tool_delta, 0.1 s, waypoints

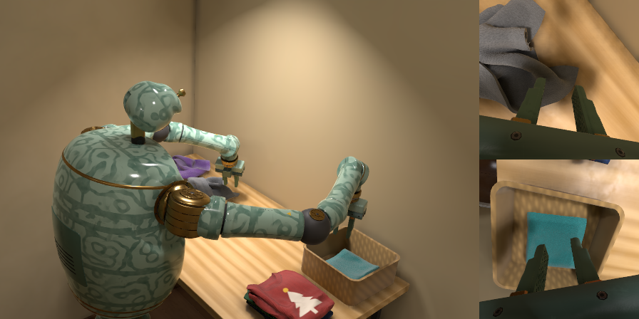R 368 848 1333, -1 100 0, -88 -1 47, 30. L 21 972 1861, 9 94 33, 96 1 -27, 35. Base. Camera 1041, 2 42 91, 100 -6 0

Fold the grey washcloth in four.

R499499501500500500500 L500500505500500500497 B500499500
